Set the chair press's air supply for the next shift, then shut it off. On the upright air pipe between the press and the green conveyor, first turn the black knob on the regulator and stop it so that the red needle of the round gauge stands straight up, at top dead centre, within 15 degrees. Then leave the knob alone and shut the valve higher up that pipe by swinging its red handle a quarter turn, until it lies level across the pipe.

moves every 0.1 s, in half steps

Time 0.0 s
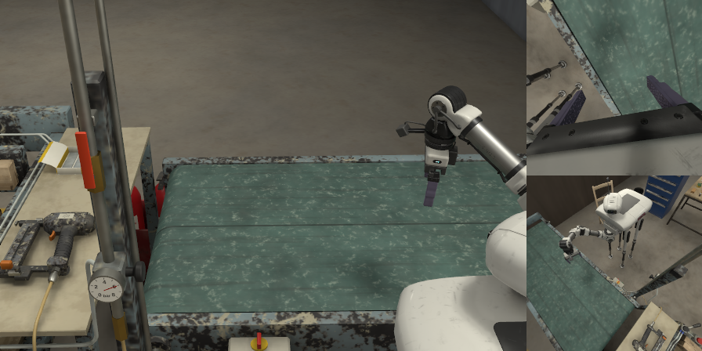C531 R596705570495600506522495597110e648694509

hold
R500498500
R500490500e500490500
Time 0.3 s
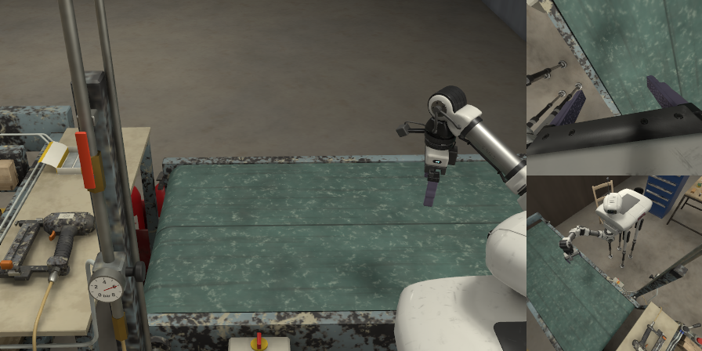C531 R596705570495600506522495597110e648694509

R500478500e500478500
R500464500e502464501
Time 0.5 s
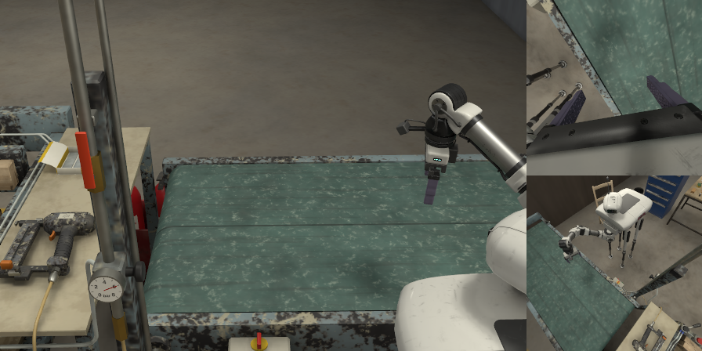C531 R596703570495600506522495597110e648692509

R500456500e500456500
R500448500e498450499
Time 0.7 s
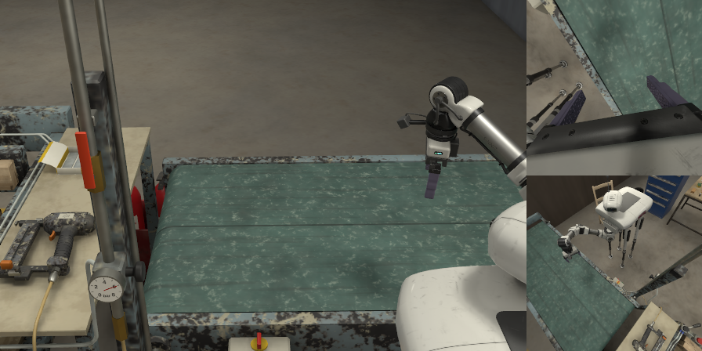C531 R596700570495600506522495597110e648688509

R500444500e494448498
R500446500e496450499
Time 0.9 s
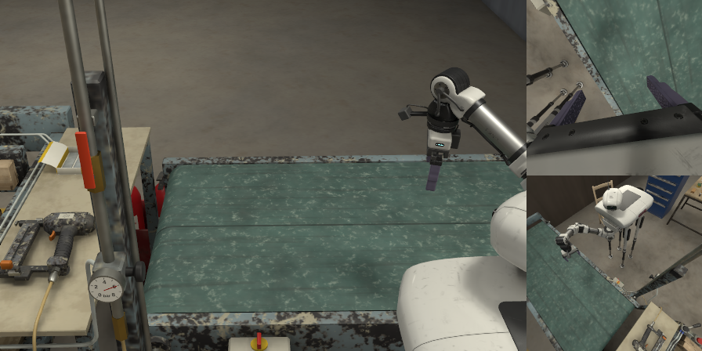C531 R596693570495600506522495597110e648683509

R500452500e498454499
R500458500e502458501
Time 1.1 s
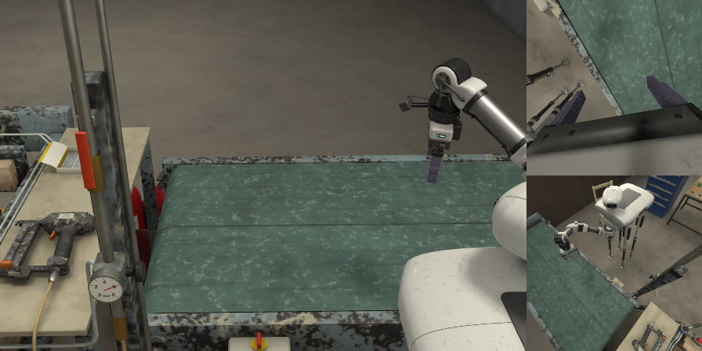C531 R596688570495600506522495597110e647678509

R500458500e502458501
R500456500e500456500
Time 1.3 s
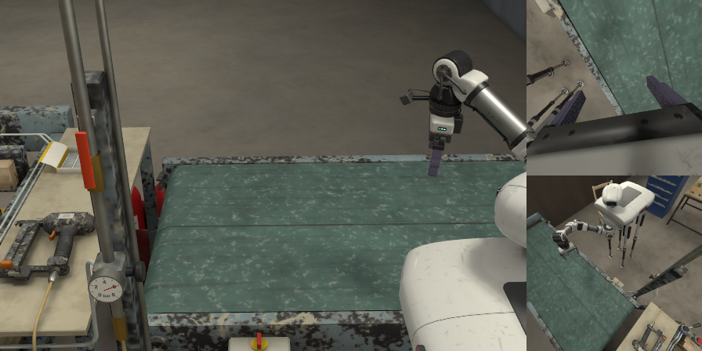C531 R596684570495600506522495597110e648674509

R500456500e500456500
R500456500e500456500
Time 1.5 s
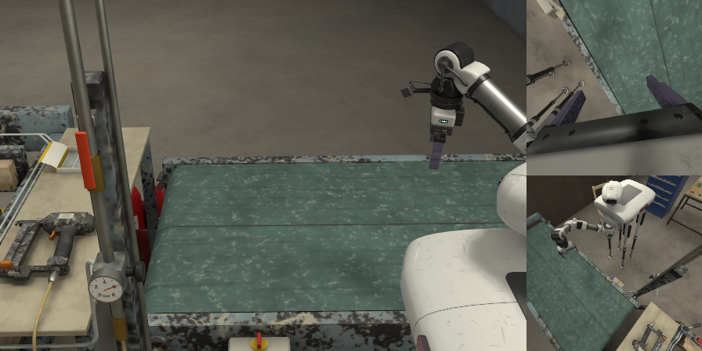C531 R596679570495600506522495597110e647669509

R500458500e502456501
R500456500e500454500
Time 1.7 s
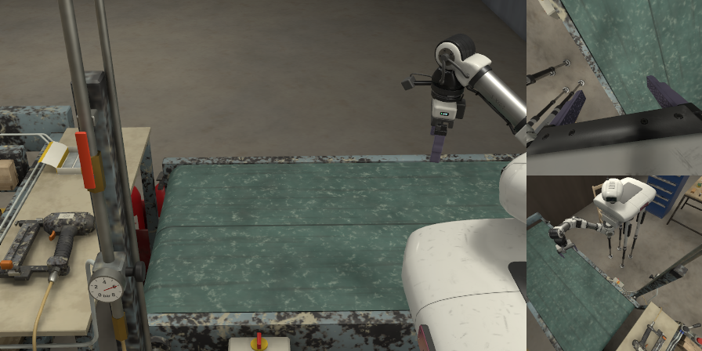C531 R596675570495600506522495597110e648665509

R500456500e500454500
R500456500e500456500
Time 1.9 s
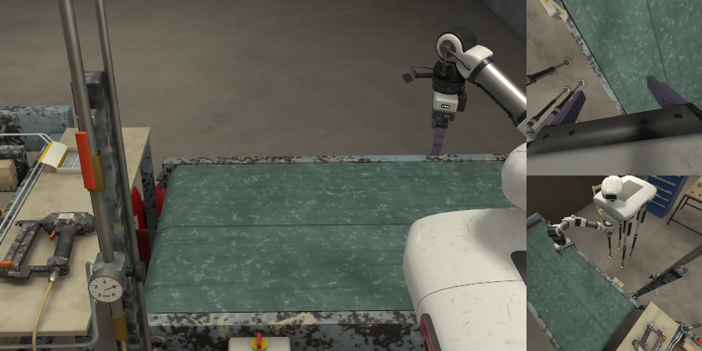C531 R596671570495600506522495597110e648660509

R500456500e500456500
R500456500e500456500
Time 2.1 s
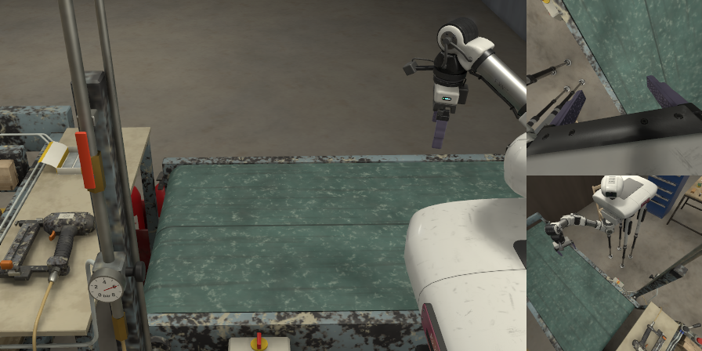C531 R596667570495600506522495597110e648656509

R500456500e500456500
R500458500e500458500
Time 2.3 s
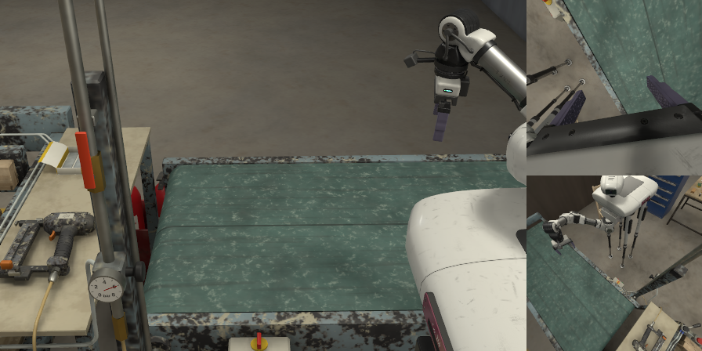C531 R596662570495600506522495597110e648651509

R500458500e500458500
R500460500e502460501
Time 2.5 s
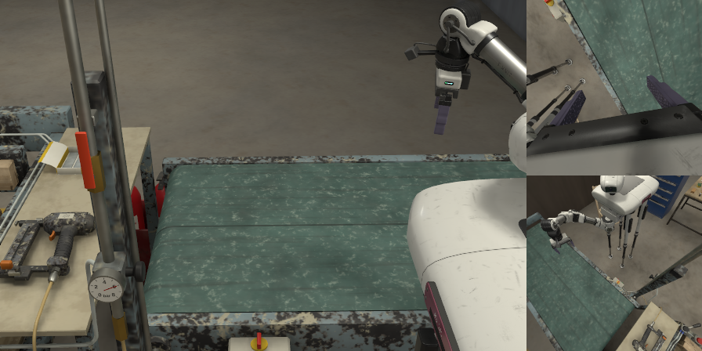C531 R596659570495600506522495597110e648647509

R500468500e506462502
R500480500e506474500
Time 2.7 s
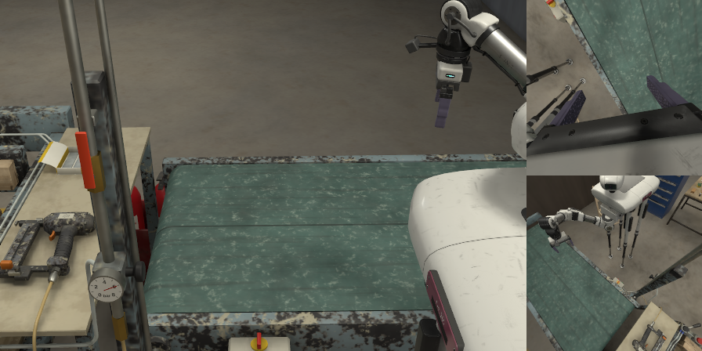C531 R595654570495600506522495597110e648643509

hold
hold
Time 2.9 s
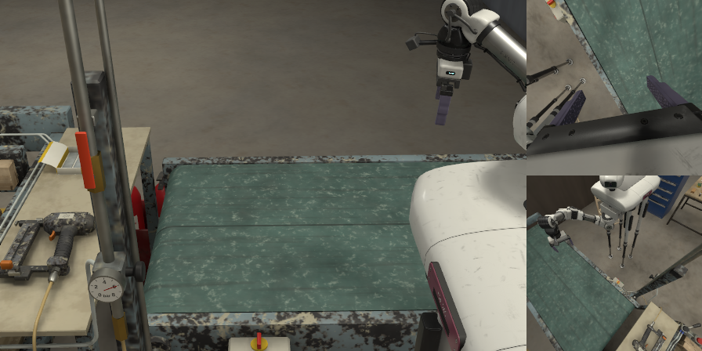C531 R596653570495600506522495597110e649642509

hold
hold
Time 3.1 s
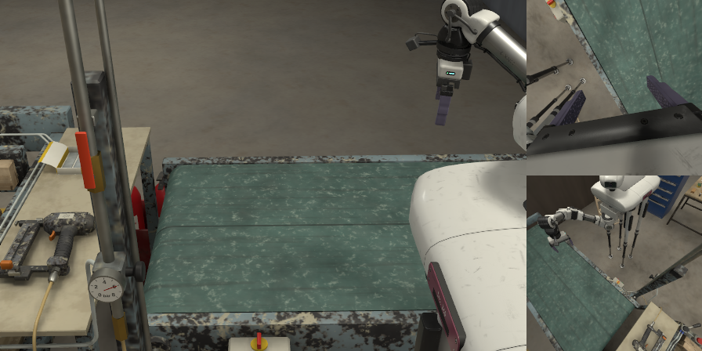C531 R596653570495600506522495597110e648642509

hold
R500498500
R490502491500500500460
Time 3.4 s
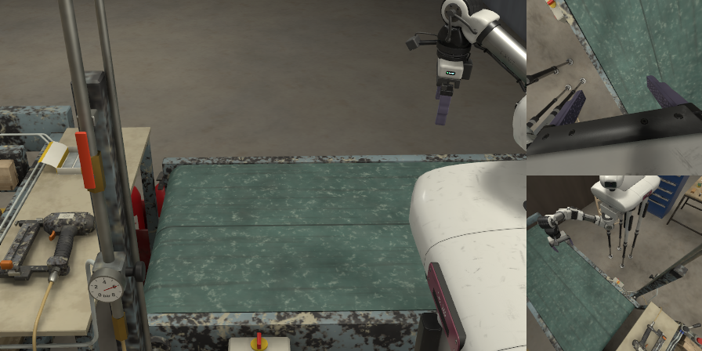C531 R596653570495600506522495597110e648642509

R473506471500500500460
R451514449503496503460
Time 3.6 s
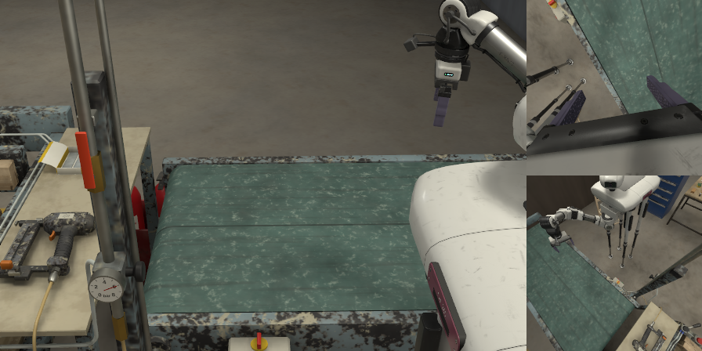C531 R593654568495600506522495597110e649642509

R432520433506494508500
R421524424509492511462
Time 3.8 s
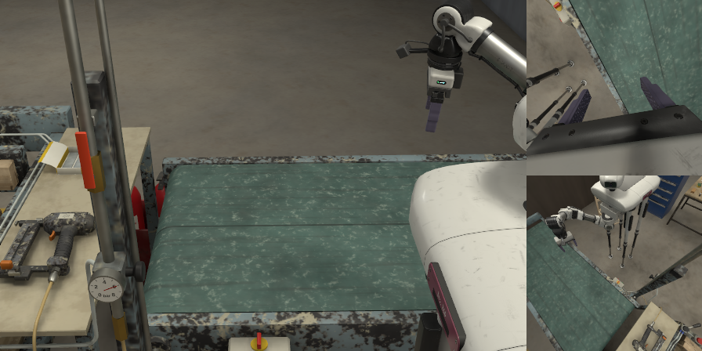C531 R587656562493599509520493598082e651643508

R418526421510490514500
R414524419512488514500
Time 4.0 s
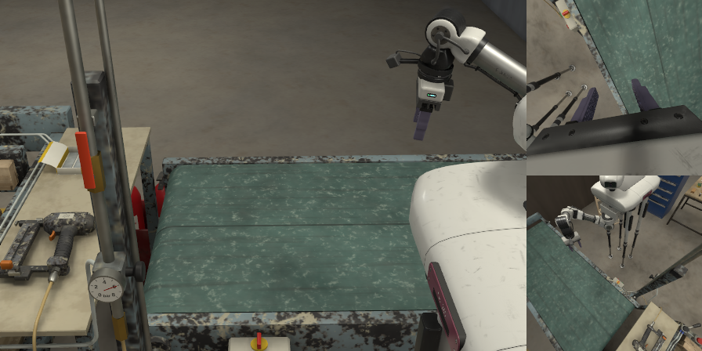C531 R579658554489599512518490598058e653644507

R413524421514488517500
R413524423514490517500
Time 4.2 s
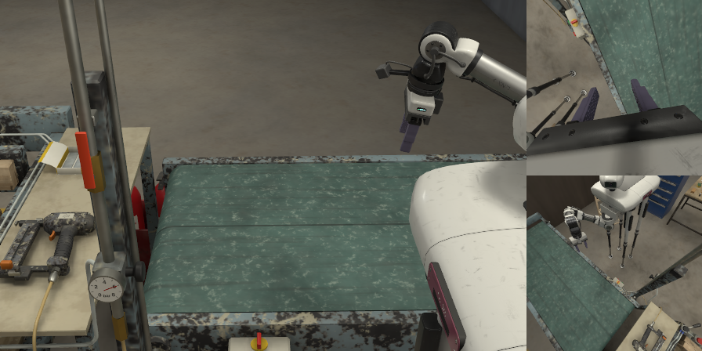C531 R573660548485598515515487598058e654645507

R413524423512490516500
R413524421512488516500e487506515
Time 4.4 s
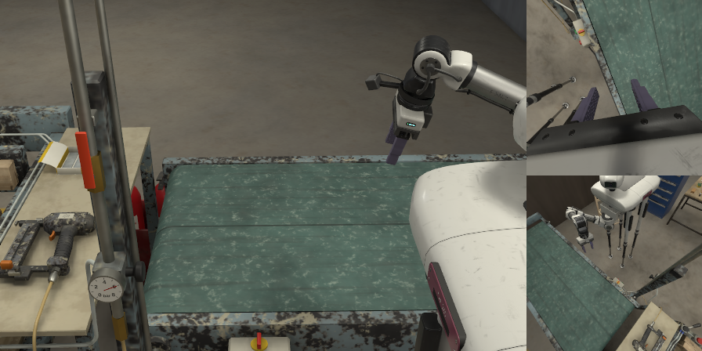C531 R564663540479596519513483598058e654645507

R411524423512488516500e472524537
R411524423512488516500e462522543
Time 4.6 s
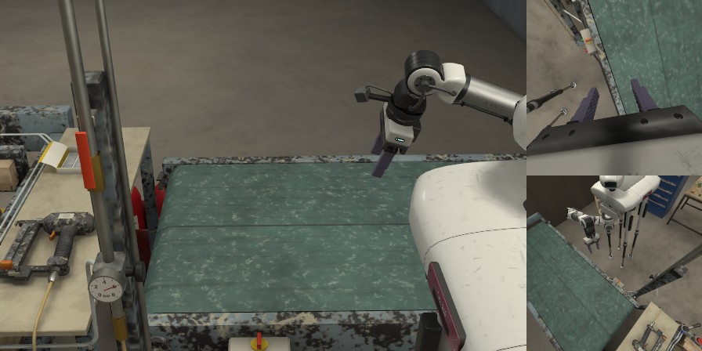C531 R556665532474594523509479597058e652647510

R408524424512488516500e448522547
R408524424512488514500e440514545
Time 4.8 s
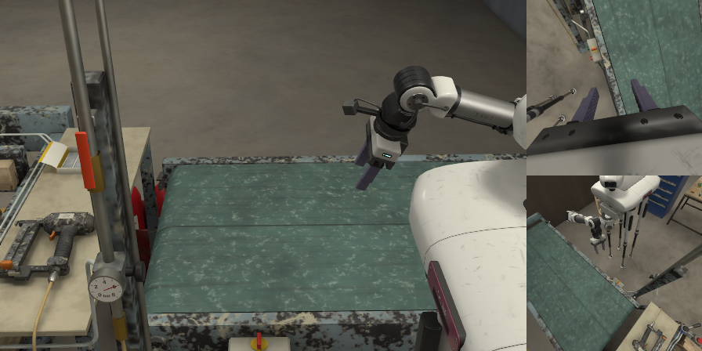C531 R547668525468591525507476597058e647649515

R408524426512488514500e431508542
R407522428514490515500e418506544
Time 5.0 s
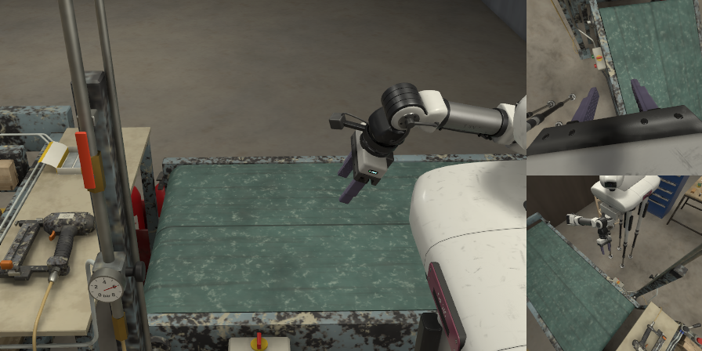C531 R538670517463588528504472596058e640649519

R407522428514490517500e410506542
R405524427512488516500e397512542
